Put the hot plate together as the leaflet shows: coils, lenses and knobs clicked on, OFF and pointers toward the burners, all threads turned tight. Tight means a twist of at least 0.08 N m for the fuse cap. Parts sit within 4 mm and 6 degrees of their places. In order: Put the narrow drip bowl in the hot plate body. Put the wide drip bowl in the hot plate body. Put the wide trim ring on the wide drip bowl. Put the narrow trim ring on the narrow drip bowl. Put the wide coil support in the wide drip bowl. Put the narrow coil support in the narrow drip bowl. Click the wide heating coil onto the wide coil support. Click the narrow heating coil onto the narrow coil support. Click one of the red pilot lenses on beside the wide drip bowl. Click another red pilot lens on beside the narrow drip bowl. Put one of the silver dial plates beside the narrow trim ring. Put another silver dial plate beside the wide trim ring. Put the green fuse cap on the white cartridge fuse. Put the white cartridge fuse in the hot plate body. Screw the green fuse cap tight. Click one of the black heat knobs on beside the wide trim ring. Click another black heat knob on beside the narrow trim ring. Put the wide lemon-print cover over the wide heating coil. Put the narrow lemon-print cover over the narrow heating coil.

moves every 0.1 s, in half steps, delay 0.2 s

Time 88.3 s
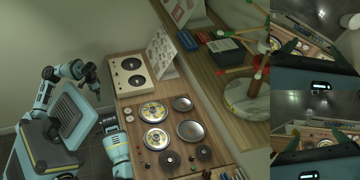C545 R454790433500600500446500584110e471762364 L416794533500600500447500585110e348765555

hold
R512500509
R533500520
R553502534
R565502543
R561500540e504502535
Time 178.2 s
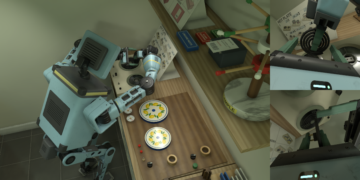C545 R484811649448568553414463464033e500789546 L482806646585540534504560420108e373792670

L504508495502500499460
L505512488500502500460
L502516485497502502460
L503506501498498501460
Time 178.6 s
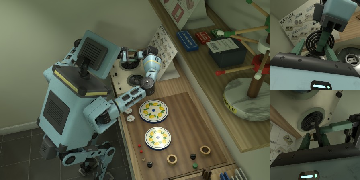C545 R484812648449568552414463464034e500789546 L482806647585539535505561421050e373793670

L504504502501498502471
hold
hold
hold
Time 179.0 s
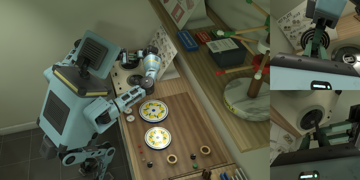C545 R484811649448568552414462465033e500789546 L481807646585540535505561421021e373792670

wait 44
L505502504497500499540
L505502504497500499540
L505502504500498500540
L504504502500498500540
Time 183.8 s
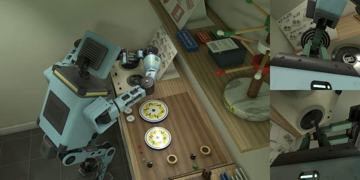C545 R484811649448568553414462465033e500789546 L481806646585540535505560420041e373793670

L504504502500500500540
L502504503500500500540
hold
hold
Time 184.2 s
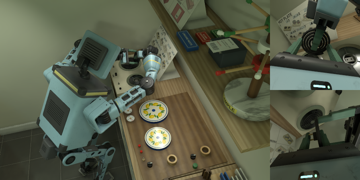C545 R484811649448568553414462465033e500789546 L481806646585539535505560420099e373793670

hold
L505502504500498500500
hold
L502500503
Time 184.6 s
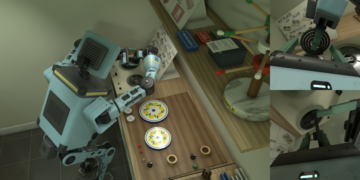C545 R484811649449568553414463463033e500789546 L482807646585540534504560420110e373793670

L502500503
hold
L507504503
L510506506
L511508507
L509506507
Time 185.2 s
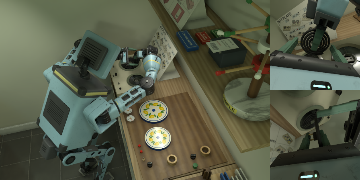C545 R484811649449568553414464463033e500789546 L482807645585540534504560420110e373793670

hold
hold
L511506510
L513506511
L512506512
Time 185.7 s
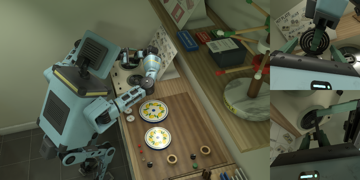C545 R484812649449568553414464463033e501789546 L482807645585541533503559419110e373793670

hold
L509504511
hold
hold
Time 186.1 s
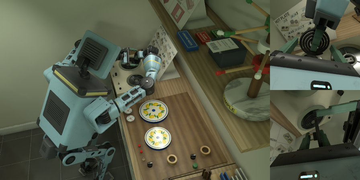C545 R485812649449568553414465463033e501789546 L483807646585541532502559419110e373793670

L512506512
L513508513
L513508513
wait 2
L505502513504498491500
